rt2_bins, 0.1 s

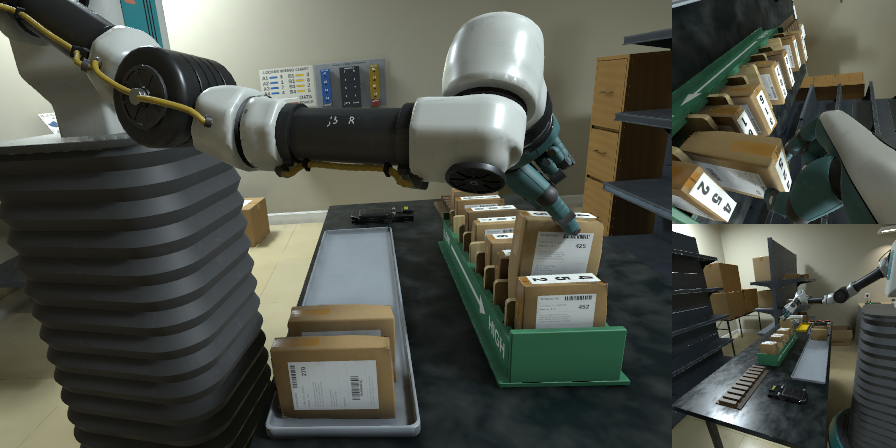R 679 -154 929, 60 12 -79, -19 98 0, 19, tips 15 23 124, 15 69 125, 6 45 63, -10 43 56, -22 42 50. Base. Camera 560 -662 1093, -26 91 -31, 97 25 -9

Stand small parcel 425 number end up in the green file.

0 128 128 121 128 126 128 246 128 128 128 128 128 128 128 128 128 128 128 128 128 128 128 128 128 128
